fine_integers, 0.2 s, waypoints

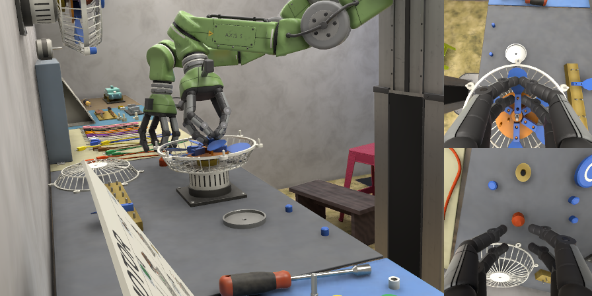R 511 -315 54, 18 11 -98, -51 86 0, 35, tips 18 -26 147, 18 25 147, -18 26 147, -18 -26 147. L 457 47 146, 0 50 -86, 100 1 0, 0, tips 19 8 146, 18 -5 146, -18 -12 146, -18 13 146. Base. Camera 753 1069 355, -29 -93 -22, -95 31 -7
51114,-31502,5445,-7779,28309,849,3470,1842,-2552,14689,1842,2518,14681,-1842,2562,14668,-1842,-2555,14680,45709,4708,14583,-19129,-19334,-5177,0,1863,777,14626,1842,-520,14612,-1842,-1184,14611,-1842,1251,14602,0,0,0

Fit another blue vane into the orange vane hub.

51101,-31485,5438,-7778,28311,850,3477,1842,-2558,14688,1842,2526,14676,-1842,2570,14663,-1842,-2563,14674,45658,4732,13786,-19075,-19373,-5171,0,1863,511,14533,1842,-132,14436,-1842,-707,14438,-1842,786,14427,-3,-11,-3
